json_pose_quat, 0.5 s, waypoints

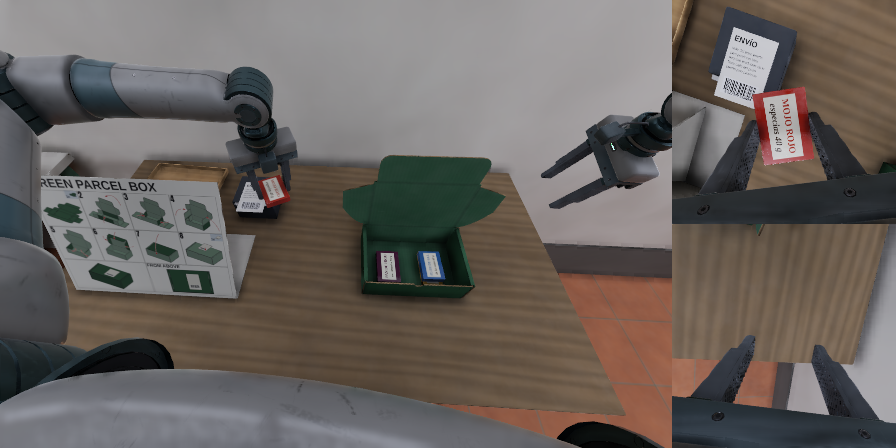R 615 -430 199, 24 10 -97, 96 10 25, 70. L 538 237 167, 15 10 -98, 55 -84 0, 59. Base. Head 9 54. Camera 125 11 638, 57 9 -81, 16 -99 0
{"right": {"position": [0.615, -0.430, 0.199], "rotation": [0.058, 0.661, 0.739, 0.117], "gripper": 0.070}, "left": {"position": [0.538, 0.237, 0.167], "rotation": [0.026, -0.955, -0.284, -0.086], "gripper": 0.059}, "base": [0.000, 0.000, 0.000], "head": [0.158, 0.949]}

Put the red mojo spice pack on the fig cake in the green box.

{"left": {"position": [0.442, 0.046, 0.150], "rotation": [0.006, -0.994, -0.068, -0.089], "gripper": 0.054}, "head": [0.157, 0.949]}
